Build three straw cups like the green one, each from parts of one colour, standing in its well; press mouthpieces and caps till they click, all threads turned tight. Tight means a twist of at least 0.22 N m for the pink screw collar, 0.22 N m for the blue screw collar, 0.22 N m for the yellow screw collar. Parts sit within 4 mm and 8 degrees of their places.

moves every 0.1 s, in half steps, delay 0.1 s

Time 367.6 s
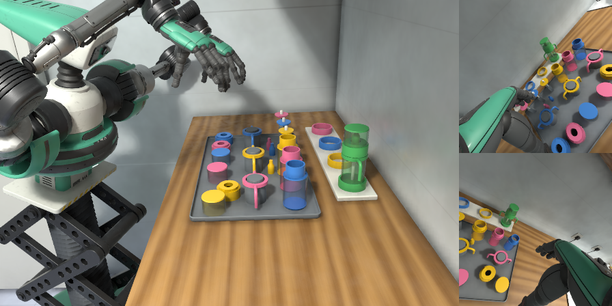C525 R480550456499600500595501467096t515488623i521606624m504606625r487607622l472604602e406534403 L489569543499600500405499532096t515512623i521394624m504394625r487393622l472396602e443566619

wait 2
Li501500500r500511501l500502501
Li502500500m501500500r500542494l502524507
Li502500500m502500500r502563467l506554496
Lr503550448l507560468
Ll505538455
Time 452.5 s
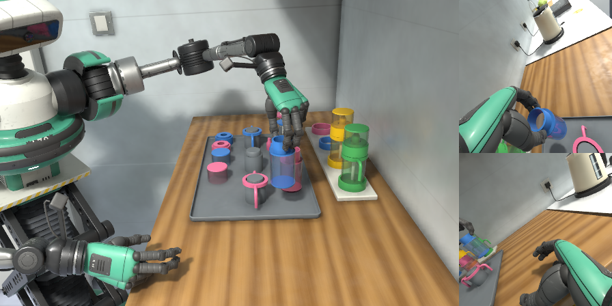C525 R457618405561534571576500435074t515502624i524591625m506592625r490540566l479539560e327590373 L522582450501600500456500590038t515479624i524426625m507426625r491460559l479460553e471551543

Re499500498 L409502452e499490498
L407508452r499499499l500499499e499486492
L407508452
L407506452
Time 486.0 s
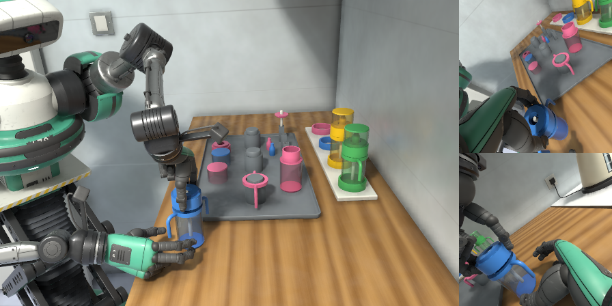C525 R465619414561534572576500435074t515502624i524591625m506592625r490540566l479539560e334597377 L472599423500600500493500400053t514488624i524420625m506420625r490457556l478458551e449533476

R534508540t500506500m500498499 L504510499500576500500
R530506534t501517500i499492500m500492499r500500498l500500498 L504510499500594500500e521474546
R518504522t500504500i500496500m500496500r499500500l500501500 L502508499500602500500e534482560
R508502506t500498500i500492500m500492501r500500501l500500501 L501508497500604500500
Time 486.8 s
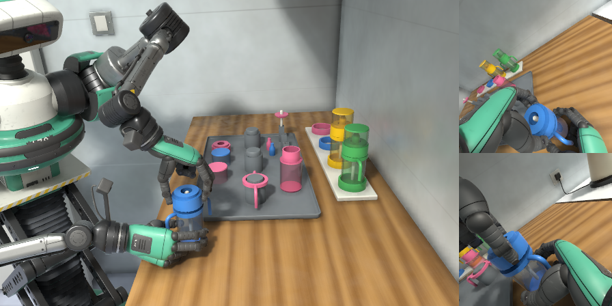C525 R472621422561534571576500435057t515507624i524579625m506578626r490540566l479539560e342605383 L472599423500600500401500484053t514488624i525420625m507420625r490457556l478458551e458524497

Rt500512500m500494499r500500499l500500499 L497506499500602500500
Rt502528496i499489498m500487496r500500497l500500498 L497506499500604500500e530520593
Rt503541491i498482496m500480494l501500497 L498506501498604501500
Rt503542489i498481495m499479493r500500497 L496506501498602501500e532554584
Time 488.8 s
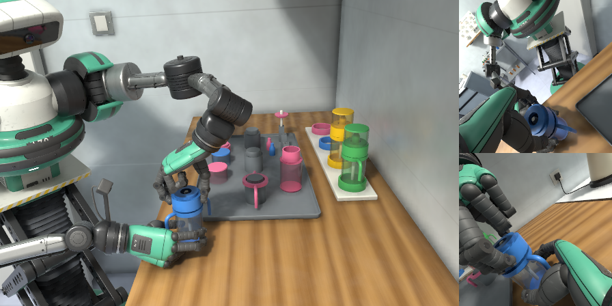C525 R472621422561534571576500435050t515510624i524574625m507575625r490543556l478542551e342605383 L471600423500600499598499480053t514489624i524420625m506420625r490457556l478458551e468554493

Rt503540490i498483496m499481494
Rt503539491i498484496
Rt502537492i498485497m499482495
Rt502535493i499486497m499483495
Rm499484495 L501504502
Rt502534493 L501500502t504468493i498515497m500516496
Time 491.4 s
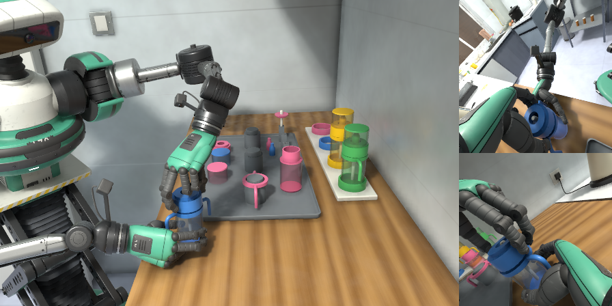C525 R472621422561534571576500435050t515510624i524574625m506576625r490543556l478542551e342605383 L472600423500600501557499582069t515495624i524411625m506411625r490460566l479461560e473550523

L498498501498408501500
L498498501498414501500
L498498501500414500500e485452499
L497500499500414500500e491466484
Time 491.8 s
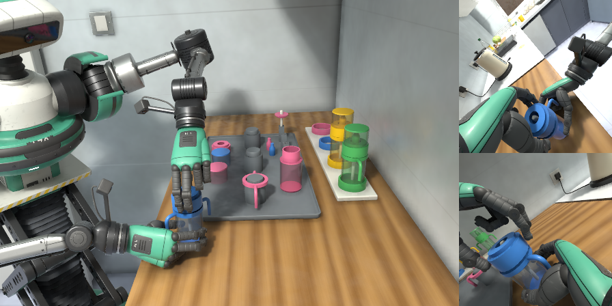C525 R472621422561534571576500435050t515510624i524574625m506576625r490543556l478542551e342605383 L472599423500600500492500600069t515495624i524411625m506411625r490460566l479461560e471541531

L499500498500410500500
L499500498501404502500
L499500498501400502500
L499500498500398500500e481466414
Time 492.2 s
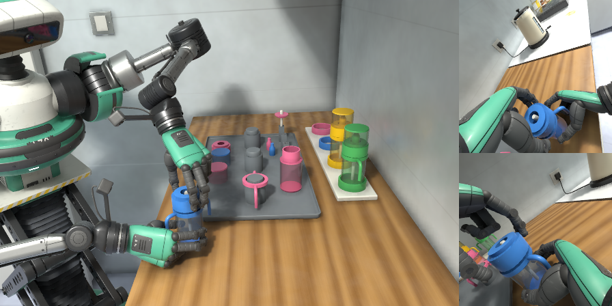C525 R472621422561534571576500435050t515510624i524574625m506576625r490543556l478542551e342605383 L471600423499600500432500573069t515495624i524411625m506411625r490460566l479461560e469535525

L500500500502396499500
L500500500503396501500
L498502501503398501500e471496404
L497502499503398501500e462492407
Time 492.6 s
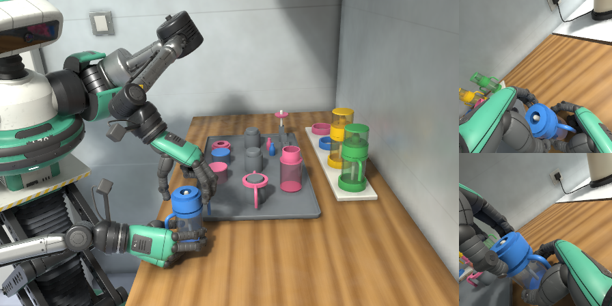C525 R472621422561534571576500435050t515510624i524574625m506576625r490543556l478542551e342605383 L472599423500600499400500506069t515495624i524411625m506411625r490460566l479461560e465530506

L497500499503398501500
L498500501503396501500e471520423
L498502501503398503500
L498502501501400502500
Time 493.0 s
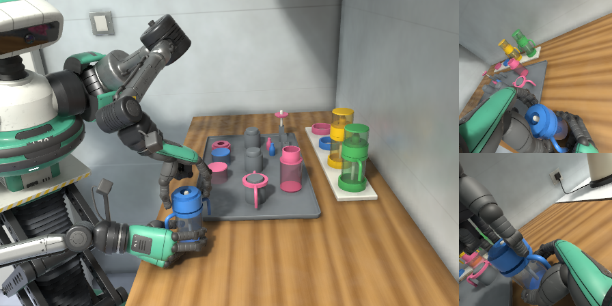C525 R472621422561534571576500435050t515510624i524574625m506576625r490543556l478542551e342605383 L472599423501600499424500436069t515495624i524411625m506411625r490460566l479461560e458531489

L498500501501404502500t500497500i500503500m500503500
L501500502503418501500t500491500i500504500m500504499e486530464
L501500502500440500500t500498500i500501500m500501500e486510475
L501498502500470500500t500496500i500505500m500504500
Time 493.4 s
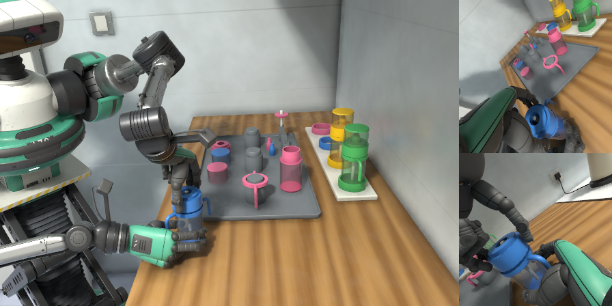C525 R472621422561534571576500435050t515510624i524574625m506576625r490543556l478542551e342605383 L472599423500600500483500402063t515492624i524414625m506414625r490460566l479461560e455539479

L501498502500492500500t500501500i500510500m500509500
Rt501534493i499486496 Lt501489500i500505500m500504500
L502500499t502473496i499509499m500509498r500500498l500500498
Lt503458490i498515498m500514496r500500497l501500497
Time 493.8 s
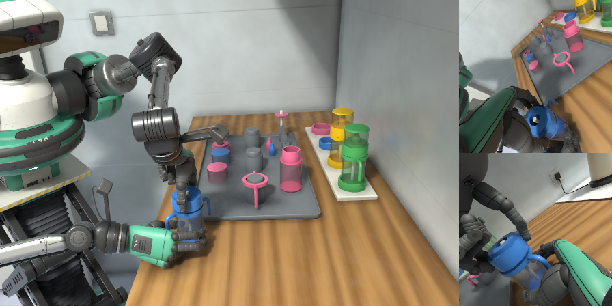C525 R472621422561534571576500435050t515510624i524574625m506576625r490543556l478542551e342605383 L472599423500600500496500400056t515491624i524420625m506420625r490460566l479461560e454539477

Rt502537492i498484497m499482495 L500502500500508500500t504459489i498519497m500517495r500500497
Rt502539491i498483496m499481494 L501506502500530500500t504457487i498524496m500522494r500500497l501499497
L501510502500556500500i498524495r500500497
Rt502538491 L503510501500580500500m500521494r500500497l500500498e506466532
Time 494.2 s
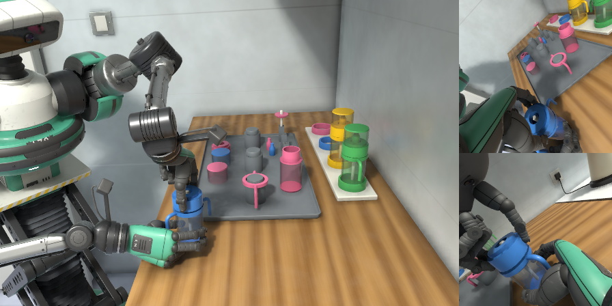C525 R472621422561534571576500435050t515510624i524574625m506576625r490543556l478542551e342605383 L472599423500600500487500401053t515487624i523419625m506419625r490460562l479461556e454538478

Ri498484496m500482494 L502508499500596500500t505456486r500500497l500500498
Rt502537492 L502508499500602500500
L502508499500604500500i498522496r500499498l500499498
L501506497499604498500e523472570
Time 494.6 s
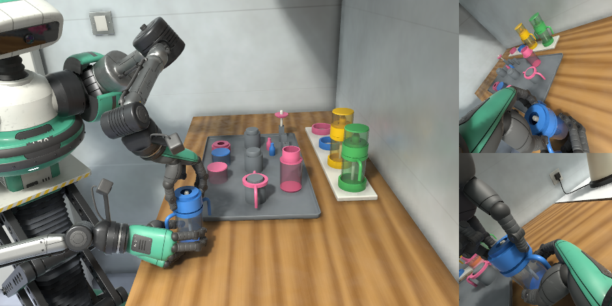C525 R472621422561534571576500435050t515510624i524574625m506576625r490543556l478542551e342605383 L472600423500600500429500429052t514487624i523420625m506420625r490460559l479461554e456531487

Rt501536493m499482495 L499506498499602498500
L499506498500602500500m500519495r500499499l500499499
L499506498500604500500t506457487e529500589
L498506501500604500500
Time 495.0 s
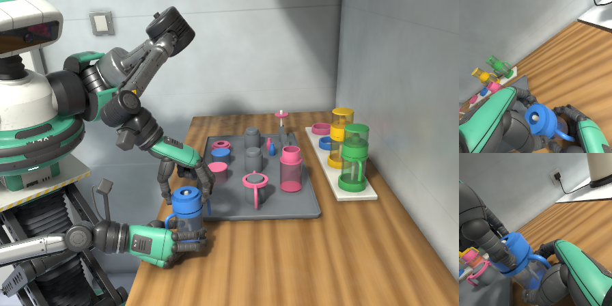C525 R472621422561534571576500435050t515510624i524575625m506576625r490543556l478542551e342605383 L472600423500600500400500497052t514487624i523419625m506420625r490459558l479460552e462527502

Rt501537491m500481494 L498506501500604500500t506458488i498521496r499499499l500499499
L498506501500604500500e524534587
Rt502539491i498483496m500480494 L498506501498602501500
Rt502540490i498482496 L496504501498594501500
